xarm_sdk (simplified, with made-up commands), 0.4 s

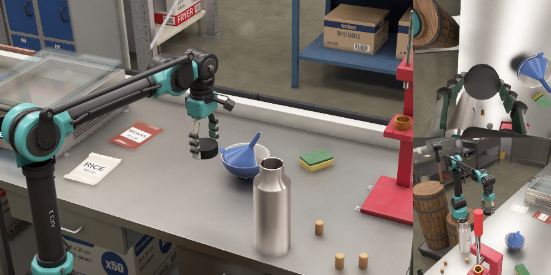R 654 -308 232, 0 0 -100, 96 -29 0, 72. Camera -926 -851 1204, 82 28 -49, 29 -95 -6
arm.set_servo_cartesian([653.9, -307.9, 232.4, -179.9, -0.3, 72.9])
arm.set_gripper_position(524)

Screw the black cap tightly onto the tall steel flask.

arm.set_servo_cartesian([616.3, -378.0, 289.9, -179.9, 0.1, 85.9])
arm.set_gripper_position(440)
